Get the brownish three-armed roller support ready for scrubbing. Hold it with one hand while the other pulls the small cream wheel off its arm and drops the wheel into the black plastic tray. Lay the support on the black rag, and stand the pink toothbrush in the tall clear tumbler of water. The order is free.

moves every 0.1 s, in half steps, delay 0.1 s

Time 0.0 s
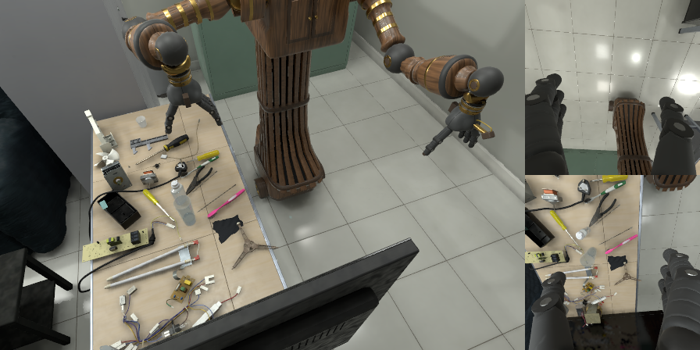C551 R440652427500600500595500532126t500425645i523574647m500574647r477574647e394618496 L637683425500600500405500467126t500576645i523426647m500426647r477426647e610653501

hold
Ri500503499r500503499
Ri500511495r500511495
Ri500517491r500517491
Ri500519489r500519489
Ri500514491r500514491
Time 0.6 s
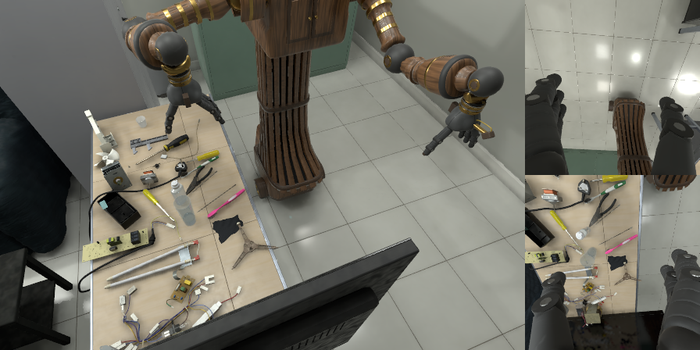C551 R440652427500600500595500532126t500425645i523588640m500574647r477588640e394618496 L637683425500600500405500467126t500576645i523426647m500426647r477426647e610653501

Ri500512491r500512491
Ri500509493r500509493
hold
Rt500501500i500504497m500499500r500504497
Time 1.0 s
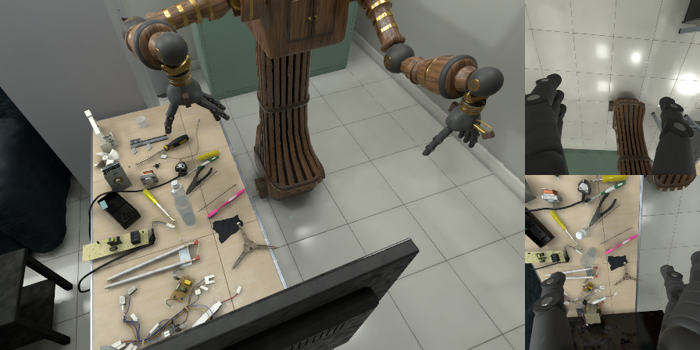C551 R440652427500600500595500532126t500424645i523601631m500574647r477601631e394618496 L637683425500600500405500467126t500576645i523426647m500426647r477426647e610653501

R502506496503504493500t500509500m500491500
R508518487505512482500t500512500m500488500
R513532479504520471500t500511500m500489500
R517542474506526462500t500509499m500490499
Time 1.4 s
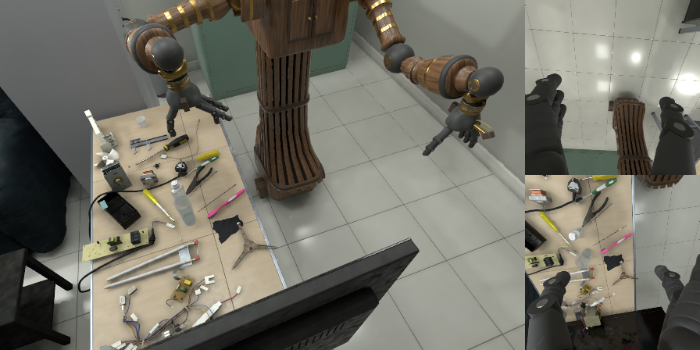C551 R442656424513599502596487524110t500435645i523603629m500562647r477603629e393617496 L637683424500600500405500467126t500576645i523426647m500426647r477426647e610653501

R520542469507530457500t500508499m500489499
R522540464506532455500t500507500m500489500
R521538459503532457500t500506500m500488500
R523534458499534460500t500507500m500487495
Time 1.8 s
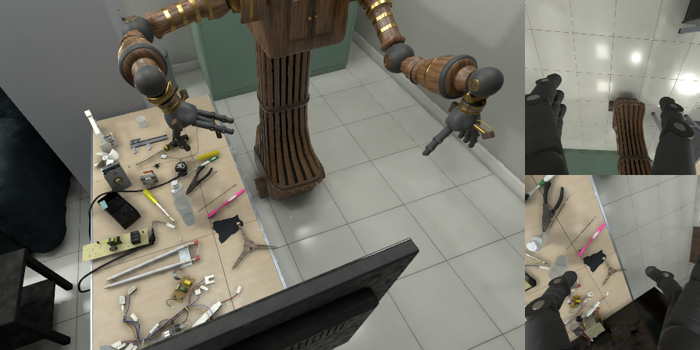C551 R447665417545589500589455500090t500442645i523603629m500550647r477603629e393619498 L637683425500600500405500467126t500576645i523426647m500426647r477426647e610653501

R523530458498534461500t500508500m500488492
R520528455496536462500t500509500m500487485
R519528453493538461500t500509499m500495492
R517528453493538461500t500509496m500496493
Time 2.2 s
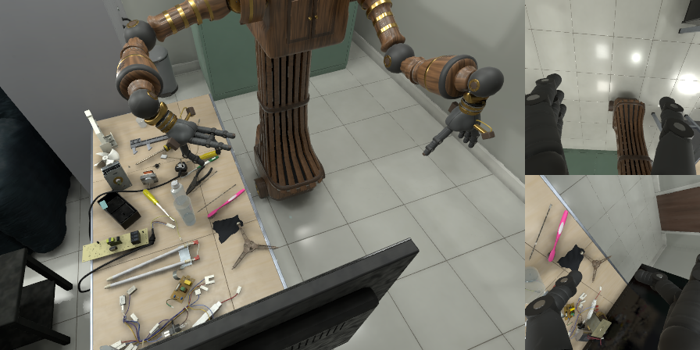C551 R452672406567572482569431480065t500451645i523603629m500534634r477603629e393623500 L637683425500600500405500467126t500576645i523426647m500426647r477426647e610653501

R513526455493538464500t500509492m500498496
R513526455491538465500t500509490
R514524459490540468500t500508490
R512524463490542468500t500504494
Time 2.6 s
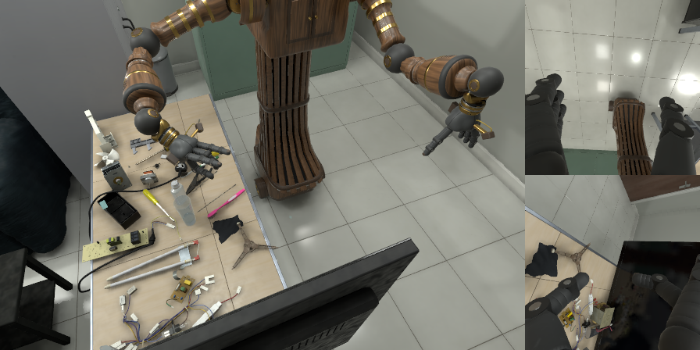C551 R455677396575551457540414467052t500462636i523603629m500532630r477603629e394631503 L637683425500600500405500467126t500576645i523426647m500426647r477426647e610653501

R509522467490542468500t500502495
R506520469492544470500t500502496
R507518474493544471500t500502499m500499500
R507518478493544471500t500501502i500498502m500495499r500498502
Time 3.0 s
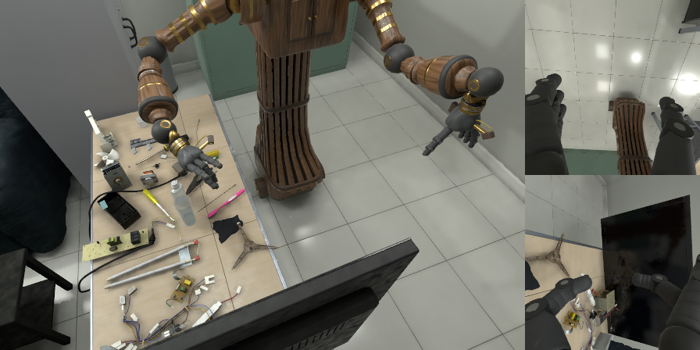C551 R457681389566530431507407465048t500466630i523603629m500531630r477603629e396642509 L637683425500600500405500467126t500576645i523426647m500426647r477426647e610653501

R506514484494546473500t500500501i500500499m500500501r500500499
R507510488497546473500t500501498m500501500
R506508494498546472500i500500499r500500499
R505506497501548473500
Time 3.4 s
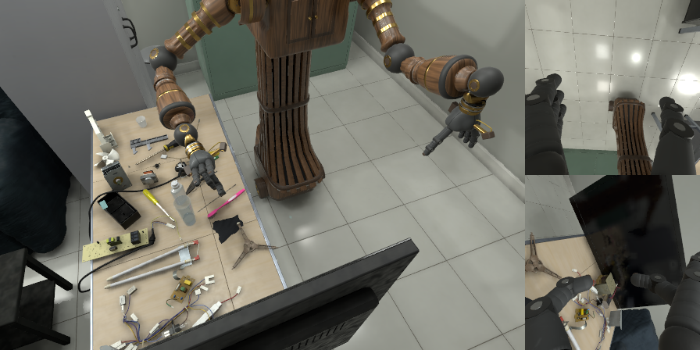C551 R457684385543517411475408471047t500467630i523599632m500531631r477599632e402656515 L637683425500600500405500467126t500576645i523426647m500426647r477426647e610653501

R505502497502548474500i500502498r500502498
R506500498504546473500i500502498r500502498
R506496498507544471500
R504496499510544472500
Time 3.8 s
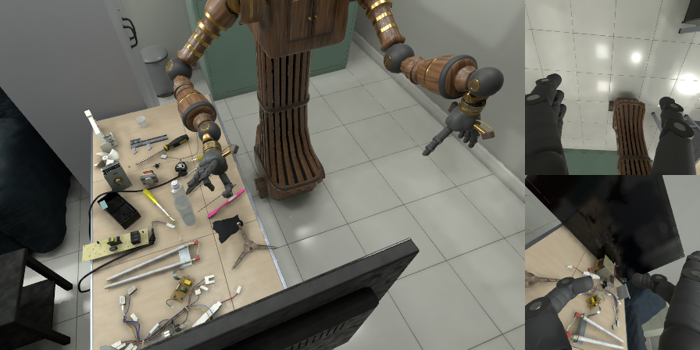C551 R458684385513514402447417481047t500467629i523597634m500531630r477597634e414670519 L637683425500600500405500467126t500576645i523426647m500426647r477426647e610653501

R506496498513542472500i500505495r500505495
R508498497516540470500
R512500492518540469500
R513502487519538468500
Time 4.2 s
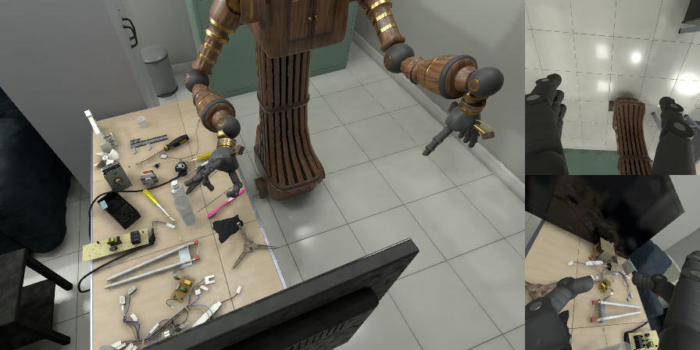C551 R459684384486526404426434493047t500467629i523598634m500531630r477598634e430681516 L637683425500600500405500467126t500576645i523426647m500426647r477426647e610653501

R517506482521536467500
R522510478525534466500
R527512472528530467500
R531512467528528467500
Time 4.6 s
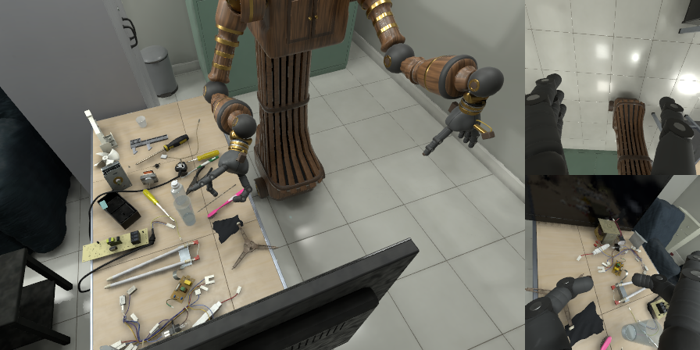C551 R463687379473548417410456504047t500467629i523598633m500531630r477598633e448685503 L637683425500600500405500467126t500576645i523426647m500426647r477426647e610653501

R533512463530528466500
R534510461531528467500
R532508462532528469500
R529506464535528469500
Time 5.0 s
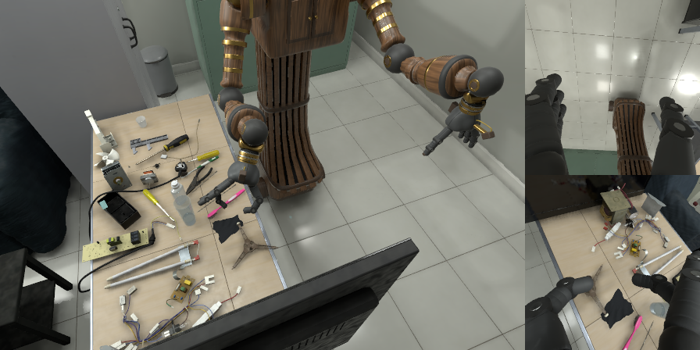C551 R471690371472573437404477516047t500467629i523598633m500531630r477598633e463678484 L637683425500600500405500467126t500576645i523426647m500426647r477426647e610653501

R525500469536528471500
R521496474535528474500
R517492482537528476500
R512488489537530476500
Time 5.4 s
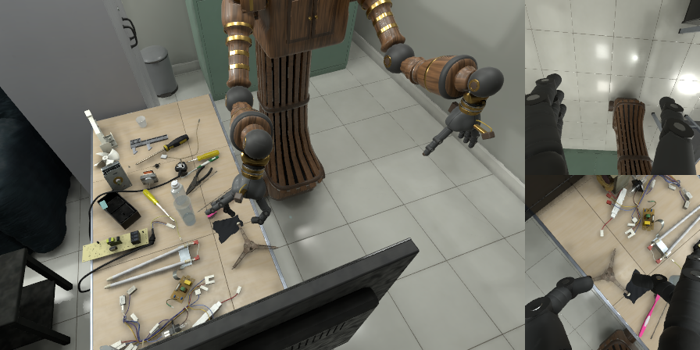C551 R476690365479592466406490533047t500467629i523598633m500531630r477598633e472662466 L637683425500600500405500467126t500576645i523426647m500426647r477426647e610653501

R504484499536532478500
R500482507537532480500
R498482511532526483500
R498486511523520487500
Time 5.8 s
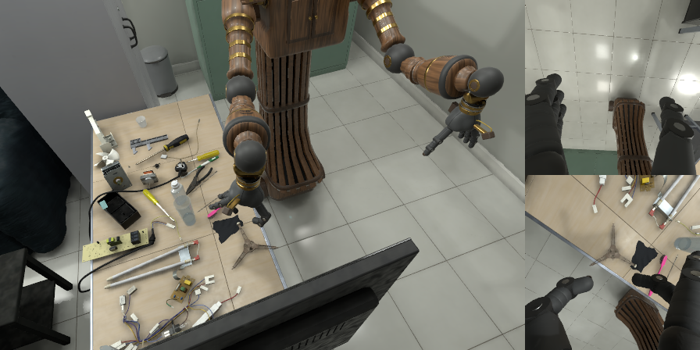C551 R477687367489599496415493552047t500467629i523598633m500531630r477598633e474643453 L637683425500600500405500467126t500576645i523426647m500426647r477426647e610653501

R500492507514512493500
R499496503
hold
hold
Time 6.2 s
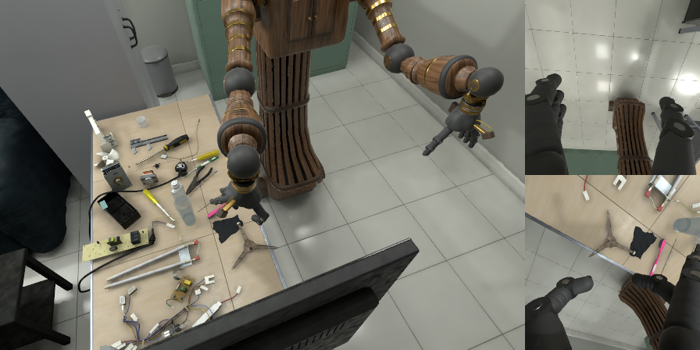C551 R477686368492600503418492556047t500467629i523598633m500531630r477598633e475638451 L637683425500600500405500467126t500576645i523426647m500426647r477426647e610653501

hold
R498502501 L498500501
R498510501e498512501 L499510503e500512500
R500522500e500524500 L501522502e500524500
R500532500e500534500 L500534500e500536500
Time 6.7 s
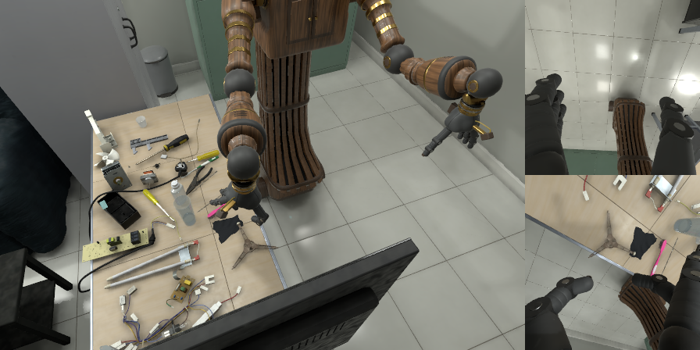C551 R477689368492600503418492556047t500467629i523598633m500531630r477598633e475640451 L637685425500600500405500467126t500576645i523426647m500426647r477426647e610655501

R502540499e500540500 L500542500e500540500
R500550500e500542500 L500550500e499544503
R498548501e500542500 L500548500e499542503
R500540500e500540500 L500540500e500540500
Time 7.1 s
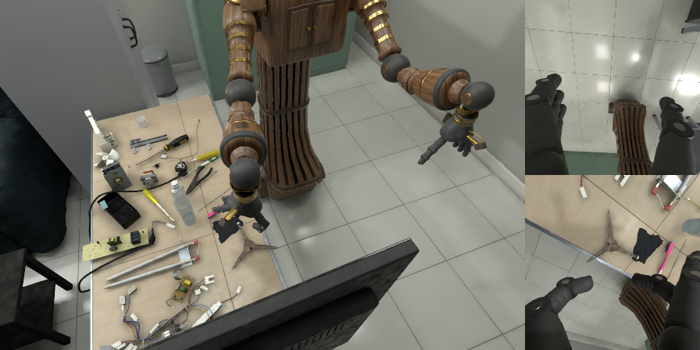C551 R477699368492600503417492556047t500467629i523598633m500531630r477598633e475650451 L637696425500600500405500467126t500576645i523426647m500426647r477426647e610665502

R500538500e500540500 L500538500e500540500
R501540502e500542500 L498538501e500542500
R501540502e498542501 L498540501e500542500
R500536500e500540500 L500538500e500540500
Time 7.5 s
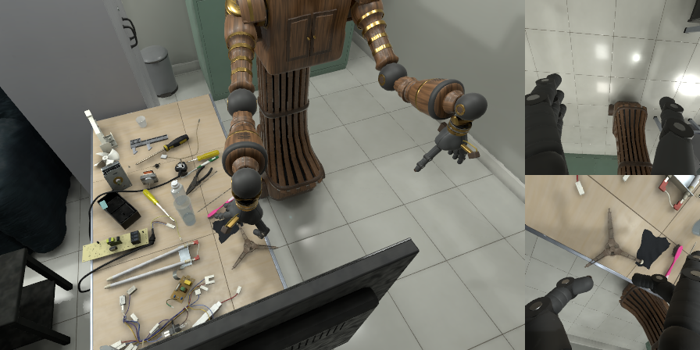C551 R477709368492600503417492556047t500467629i523598633m500531630r477598633e475659451 L637705425500600500405500467126t500576645i523426647m500426647r477426647e610674502

R500536500e499540498 L501538502e500540500
R498540501e500540500 L501538502e500540500
R498540501e498540501 L500538500e500540500
R500538500e500540500 L500538500e500540500
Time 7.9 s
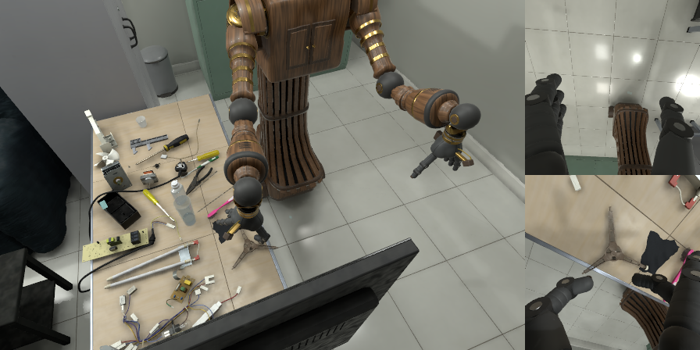C551 R477717368492600503418492556047t500467629i523598633m500531630r477598633e475668451 L637714425500600500405500467126t500576645i523426647m500426647r477426647e610683502

R500538500e500540500 L498540501e500542500
R501538502e500540500 L500540500e500542500
R501540502e500540500 L500538500e500540500
R500538500e500540500 L501538502e500540500
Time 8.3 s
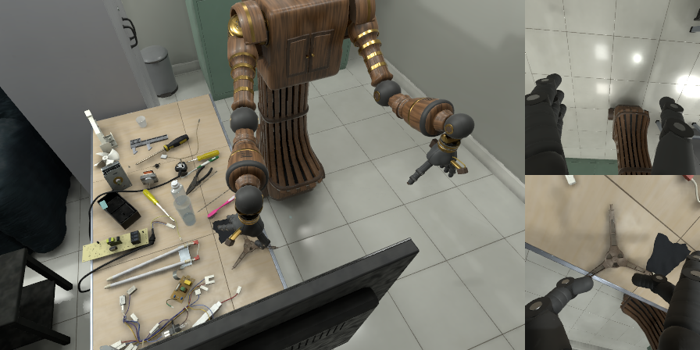C551 R477726368492600503417492556047t500467629i523598633m500531630r477598633e475677451 L637723425500600500405500467126t500576645i523426647m500426647r477426647e610692502

R498536501e499540498 L501536502e500540500
R498528501e499538498 L498528501e501536497
R500518500e499526498 L498516501e501526497
L500506500
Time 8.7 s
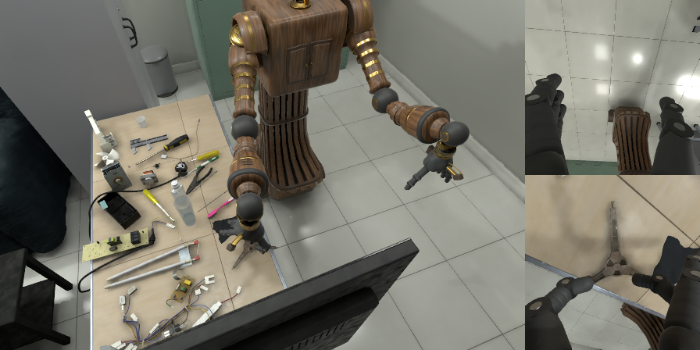C551 R477733368492600503417492556047t500467629i523598633m500531630r477598633e475685451 L637729425500600500405500467126t500576645i523426647m500426647r477426647e610700501

hold
hold
hold
hold
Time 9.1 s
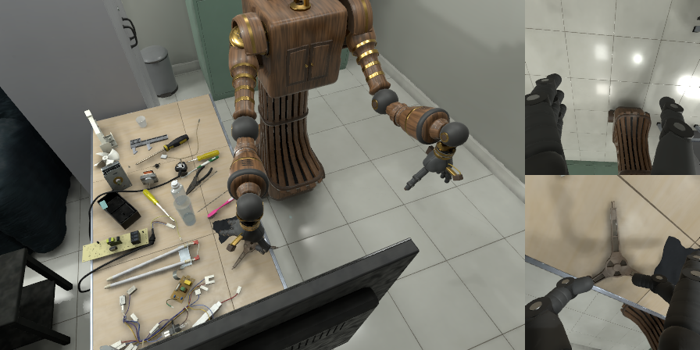C551 R477733368492600503418492556047t500467629i523598633m500531630r477598633e475685451 L637729425500600500405500467126t500576645i523426647m500426647r477426647e610699501

R494518506503500498500
R491534511506502498500
R491538511504502499500
R494534509
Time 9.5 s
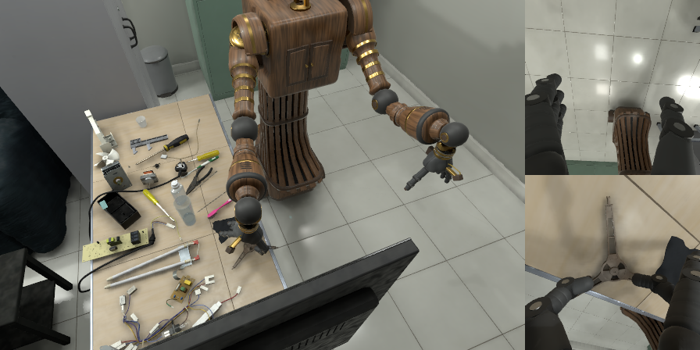C551 R475739369493600506418491556047t500467629i523598633m500531630r477598633e474686452 L637729425500600500405500467126t500576645i523426647m500426647r477426647e610699501

R496528505502500499500
R498522504
R498518501
R500518500
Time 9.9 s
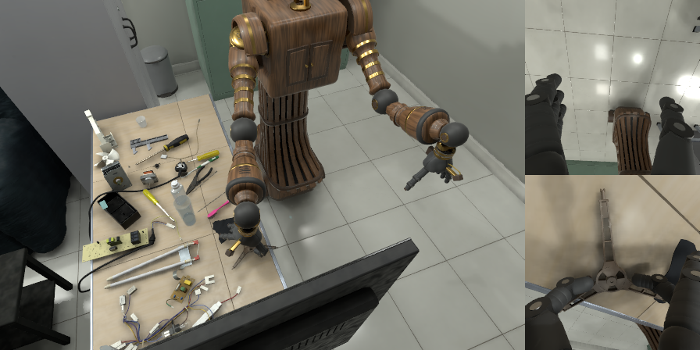C551 R475744370494600507418491556046t500467628i523598633m500531630r477598633e473687452 L637730425500600500405500467126t500576645i523426647m500426647r477426647e610699501

R500510500
hold
Rt500498502
Rt500505502m500496500
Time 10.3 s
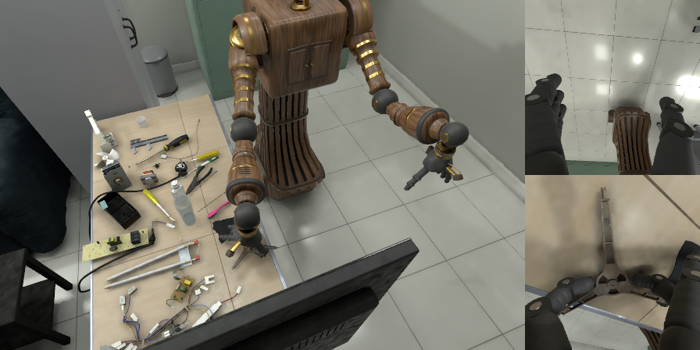C551 R475745370494600506418492556046t500468627i523598633m500531630r477598633e473687452 L637729425500600500405500467126t500576645i523426647m500426647r477426647e610699501

R499508503t500506502m500495500
hold
Rm500495500
Rt500498501m500500501
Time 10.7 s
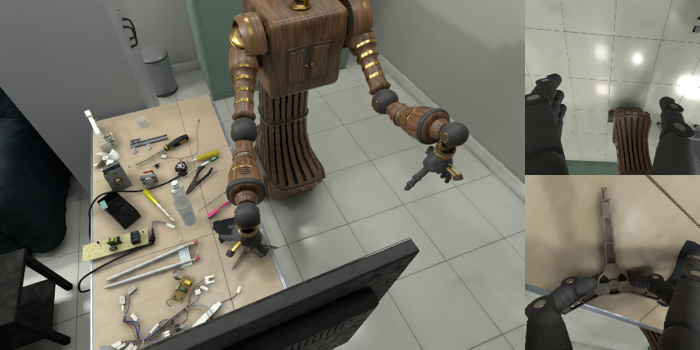C551 R475745370494600506418492556037t500472628i523598633m500527631r477598633e473687452 L637730425500600500405500467126t500576645i523426647m500426647r477426647e610699501

Rt500499500i500504496m500497499r500504496
Rt500502500i500501499m500494498r500501499
Rt500503500i500497502m500493497r500497502
Rt500504500i500495504m500493498r500495504
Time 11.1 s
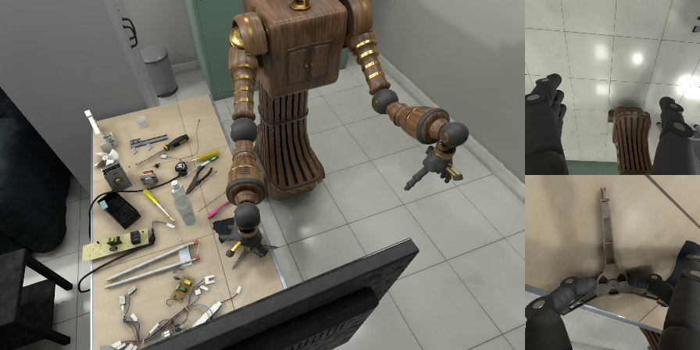C551 R475745370494600506418492556036t500472627i523596635m500525630r477596635e473687452 L637729425500600500405500467126t500576645i523426647m500426647r477426647e610699501

Ri500495503r500495503
Rm500495499
Ri500499500r500501500
Ri500502499r500503498
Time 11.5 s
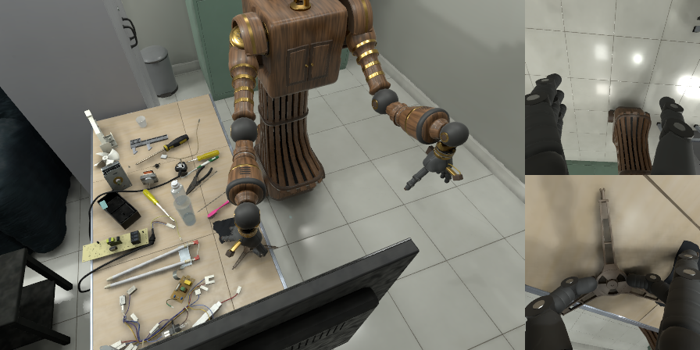C551 R475745370493600506418491556035t500472628i523590639m500525630r477590640e474687452 L637729425500600500405500467126t500576645i523426647m500426647r477426647e610699501

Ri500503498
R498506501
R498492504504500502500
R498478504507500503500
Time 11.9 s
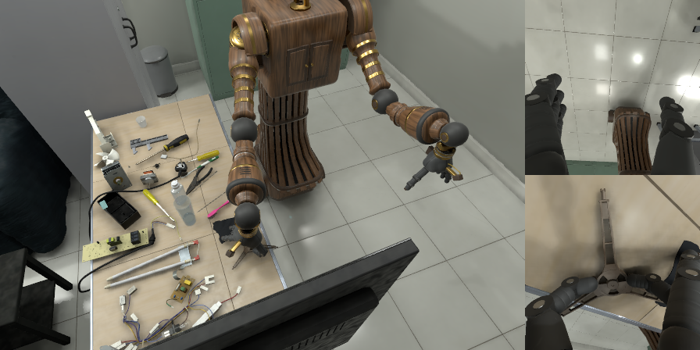C551 R475744371493599508418490556035t500473628i523592638m500525630r477593637e474686452 L637730425500600500405500467126t500576645i523426647m500426647r477426647e610699501

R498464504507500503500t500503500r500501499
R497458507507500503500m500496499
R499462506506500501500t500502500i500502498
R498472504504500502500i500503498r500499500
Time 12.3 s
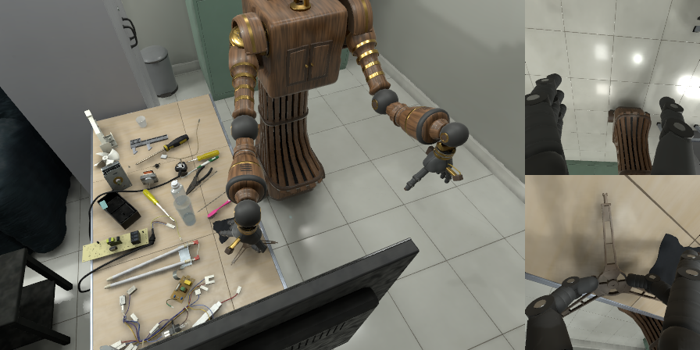C551 R474736372491599512418486556033t500473628i523592638m500524630r477593637e475682450 L637729425500600500405500467126t500576645i523426647m500426647r477426647e610699501

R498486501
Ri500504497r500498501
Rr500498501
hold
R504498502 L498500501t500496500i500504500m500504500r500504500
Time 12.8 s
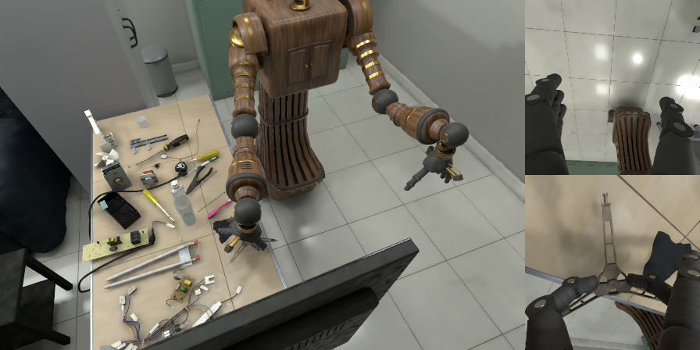C551 R474735372490599513418485556033t500473629i523593637m500524631r477591638e475681450 L637730425500600500405500467126t500576645i523426647m500426647r477426647e610699501

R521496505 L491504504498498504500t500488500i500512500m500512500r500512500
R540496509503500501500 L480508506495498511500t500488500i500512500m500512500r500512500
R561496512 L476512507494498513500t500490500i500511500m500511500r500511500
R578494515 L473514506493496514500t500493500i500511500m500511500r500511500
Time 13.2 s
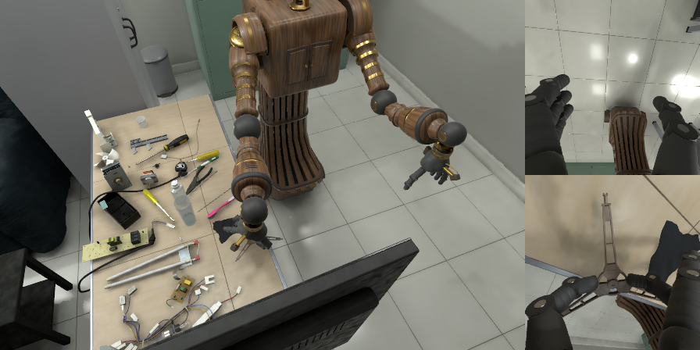C551 R480734373490599514418484555033t500473629i523593637m500524631r477590638e477682450 L634731425495600498406495467110t500565645i523438647m500438647r477438647e610701502

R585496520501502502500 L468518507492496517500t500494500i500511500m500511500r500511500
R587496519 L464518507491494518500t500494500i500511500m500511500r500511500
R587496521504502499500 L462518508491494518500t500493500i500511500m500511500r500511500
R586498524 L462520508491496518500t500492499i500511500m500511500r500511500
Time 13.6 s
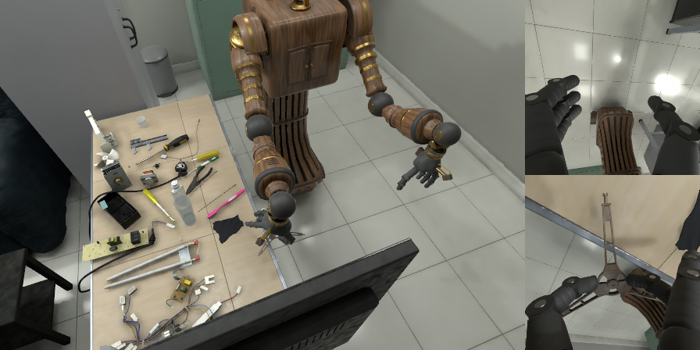C551 R499734377490598515419483556033t500473629i523593637m500524631r477590638e487684452 L626735427483598491409481464091t500558646i523450647m500450647r477450647e610707507

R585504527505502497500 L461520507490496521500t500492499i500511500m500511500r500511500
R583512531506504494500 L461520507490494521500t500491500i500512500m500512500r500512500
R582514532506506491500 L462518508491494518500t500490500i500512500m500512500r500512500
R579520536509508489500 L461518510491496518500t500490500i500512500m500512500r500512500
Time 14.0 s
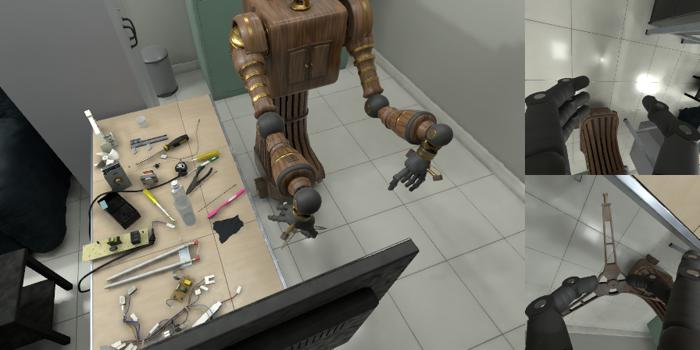C551 R521736384494598520420483558033t500473629i523593637m500524631r477590638e499684454 L616740428468593482415463462066t500549645i523465647m500465647r477465647e608716514

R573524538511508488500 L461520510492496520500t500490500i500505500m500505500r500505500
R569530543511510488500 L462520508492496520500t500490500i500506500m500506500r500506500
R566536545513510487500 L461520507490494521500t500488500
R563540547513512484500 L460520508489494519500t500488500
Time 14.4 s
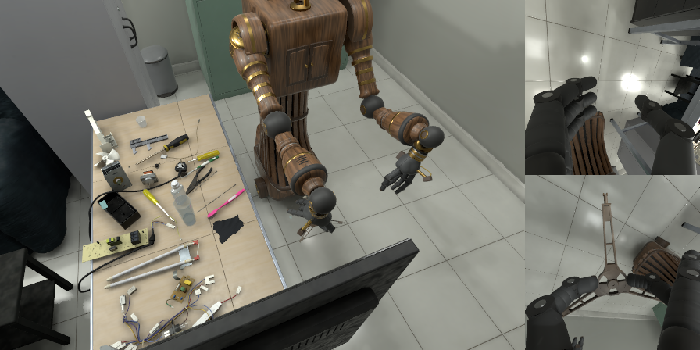C551 R537742394505596529423485562033t500473629i523593637m500524631r477590638e504686457 L607744430455585474423448462048t500538645i523472647m500472647r477472647e606722521

R558544550514512481500 L461520510491496518500t500497499i500503499m500503499r500503499
R552548552515512480500 L461520510492496520500t500491498i500506499m500506499r500506499
R549550551517514479500 L461520507492494520500t500498500i500501500m500501500r500501500
R549552551517516479500 L461520507489494519500t500491498i500503499m500503499r500503499
